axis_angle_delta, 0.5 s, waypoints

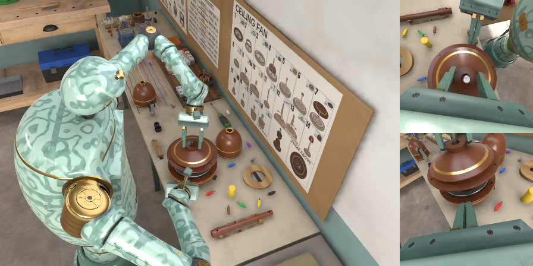R 333 51 81, 20 80 -57, 97 -25 -1, 3. L 371 169 160, -14 -49 -86, -96 26 1, 49. Base. Camera 287 -738 1103, 9 71 -70, 99 -13 -1

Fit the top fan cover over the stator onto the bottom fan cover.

right position: 0.0 0.0 0.0; rotation: 0.26 -0.82 -0.52 0.1; gripper: 0.7
left position: 0.0 0.1 -3.9; rotation: 0.25 0.41 0.87 0.1; gripper: 3.9
base: 0.0 0.0 0.0
